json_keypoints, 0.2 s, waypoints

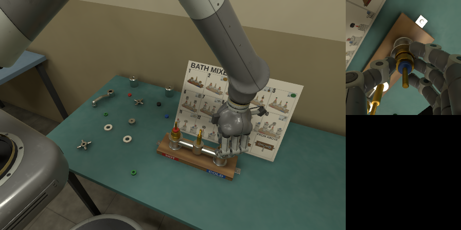R 516 -326 121, -1 0 -100, -76 -65 1, 25, tips 0 -23 176, 30 17 177, 0 26 179, -30 18 177. Camera 72 -367 661, 62 34 -70, 49 -87 1
{"arm": {"points": [517.1, -325.1, 241.2, 533.8, -310.9, 121.0, 499.1, -340.3, 121.3], "thumb": [0.0, -23.0, 175.6], "index": [30.3, 17.4, 176.6], "middle": [0.0, 25.8, 178.9], "ring": [-30.3, 17.7, 176.5]}}

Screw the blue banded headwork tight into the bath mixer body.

{"arm": {"points": [516.9, -328.6, 241.2, 530.0, -330.9, 121.0, 500.8, -326.0, 121.4], "thumb": [0.0, -15.9, 173.1], "index": [30.3, 18.1, 176.7], "middle": [0.0, 16.4, 176.2], "ring": [-30.3, 18.0, 176.6]}}
